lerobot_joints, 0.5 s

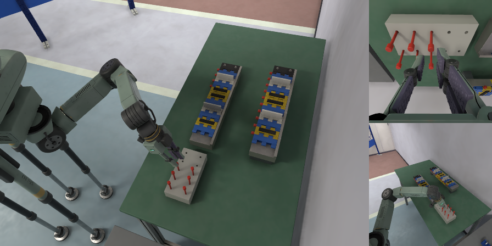R joints -46 102 67 109 88 90 134, 743 -111 139, 40 -14 -91, 33 94 0, 22. Torso joints 587. Base. Camera 874 -586 1035, -9 58 -81, 100 3 -9
{"j1.pos": -46.4, "j2.pos": 102.4, "j3.pos": 67.0, "j4.pos": 109.4, "j5.pos": 88.4, "j6.pos": 89.7, "j7.pos": 133.6, "grip.pos": 18, "t1.pos": 587.4, "forward.pos": 0.0, "left.pos": 0.0, "turn_left.pos": 0.0}

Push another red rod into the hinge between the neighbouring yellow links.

{"j1.pos": -46.9, "j2.pos": 101.0, "j3.pos": 68.8, "j4.pos": 111.1, "j5.pos": 90.2, "j6.pos": 88.3, "j7.pos": 132.9, "grip.pos": 18, "t1.pos": 587.4, "forward.pos": 0.0, "left.pos": 0.0, "turn_left.pos": 0.0}
